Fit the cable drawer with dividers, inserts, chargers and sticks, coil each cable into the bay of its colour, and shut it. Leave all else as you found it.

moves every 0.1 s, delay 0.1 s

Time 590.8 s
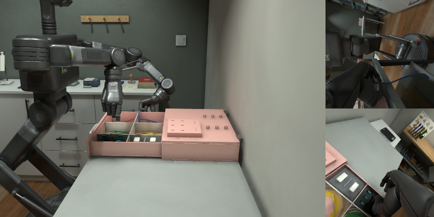C518 R455591507499596526506526404015t518526607i517568608m506544574r490540566l479539559e400527463 L474628598486577437598500478000t518462607i519448609m506457571r490460563l479461556e454556666

Lm500500497r500500497l500500498
Lm500500497r500500497l500500498
Lm500500497r500499497l500500498
Lm500500497l500499498
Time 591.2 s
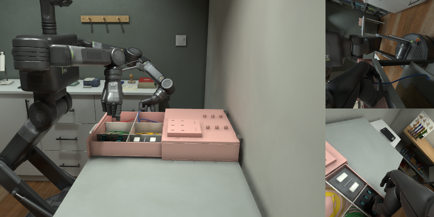C518 R455591507499596526506526404015t518526607i517568608m506544574r490540566l479539559e400527463 L474628598486577437598500478000t518462607i519448609m506457567r491460559l479460554e454556666

hold
Lm500499498r499499499l500499499
Ll500499499
L500498503501501500500m500499499r499498499
L502497507502501499500m500499499
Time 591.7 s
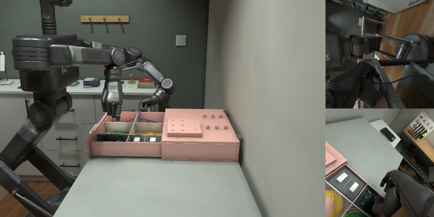C518 R455591507499596526506526404015t518526607i517568608m506544574r490540566l479539559e400527463 L474628598486577437598500478000t518462607i519448609m506456563r490459557l478459551e454556666

L504495511503501497500
L506494515503501495500
L506492517504502495500
L506492518504502495500
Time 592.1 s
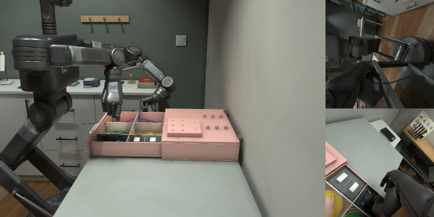C518 R455591507499596526506526404015t518526607i517568608m506544574r490540566l479539559e400527463 L475627602487579440597497476000t518462607i519448609m506455562r490458556l478459551e454554668

L504494514504501497500
L503496509503500498500
L501497505501500499500
hold
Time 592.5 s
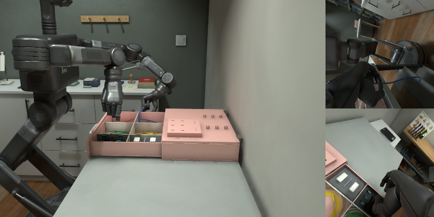C518 R455591507499596526506526404015t518526607i517568608m506544574r490540566l479539559e400527463 L478625607491583445597494475000t518462607i519448609m506455562r490458556l478459551e454550671

hold
hold
hold
hold
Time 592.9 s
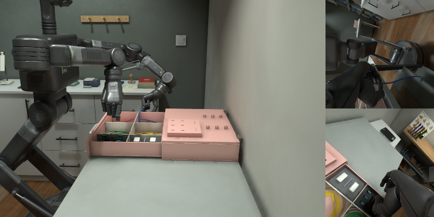C518 R455591507499596526506526404015t518526607i517568608m506544574r490540566l479539559e400527463 L478625608491583444596494474000t518462607i519448609m506455562r490458556l478459551e454550671

hold
hold
hold
hold
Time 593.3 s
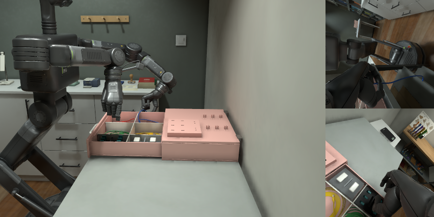C518 R455591507499596526506526404015t518526607i517568608m506544574r490540566l479539559e400527463 L478625608491583444596494474000t518462607i519448609m506455562r490458556l478459551e454550671

hold
hold
hold
hold
